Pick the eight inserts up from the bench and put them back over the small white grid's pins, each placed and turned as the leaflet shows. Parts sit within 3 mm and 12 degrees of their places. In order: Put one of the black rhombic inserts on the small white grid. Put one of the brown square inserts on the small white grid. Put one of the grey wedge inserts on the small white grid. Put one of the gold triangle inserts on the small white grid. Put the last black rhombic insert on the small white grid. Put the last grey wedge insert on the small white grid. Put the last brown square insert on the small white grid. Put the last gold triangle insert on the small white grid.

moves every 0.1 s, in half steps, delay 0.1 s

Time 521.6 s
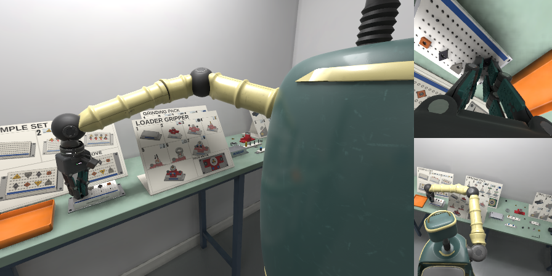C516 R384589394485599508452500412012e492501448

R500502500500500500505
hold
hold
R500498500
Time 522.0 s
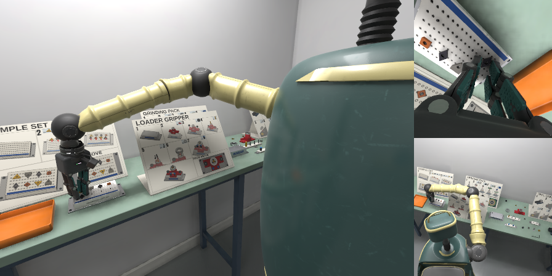C516 R384589394485599508452500412017e492501448

R501484504500504500500
R504464509500510500525e510470500
R509446525500528500500
R512436541500548500500
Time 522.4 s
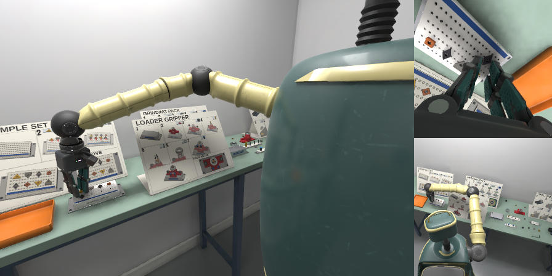C516 R385584395486599509447500415028e494495448

R516436550500558498500
R517434556500560498500
R517436558500560498500
R517440560500560498500
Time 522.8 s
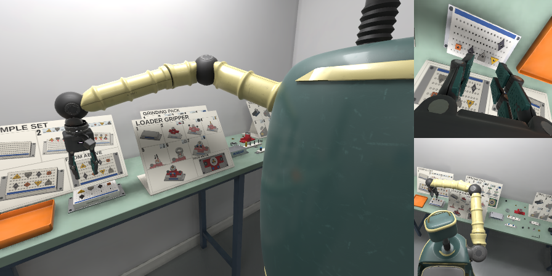C516 R388572405490599513420500441043e498488449

R518442562500560498500
R518444562498560498500
R518444564498562498500
R521444565500562498500
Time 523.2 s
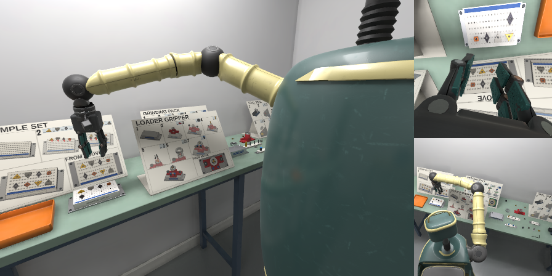C516 R392557420498599514401500488043e505479452

R520444563500560498500
R520446563500558500500e525468505
R519446566500560500500e523468502
R518446564500560498500
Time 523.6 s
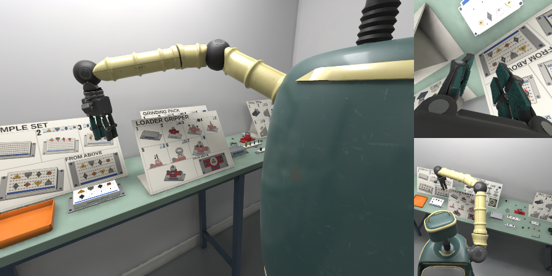C516 R396547432504599513404500528043e509474453

R520448561500558498500
R520450561500556500500
R516456554500550500500
R513464544500542500500
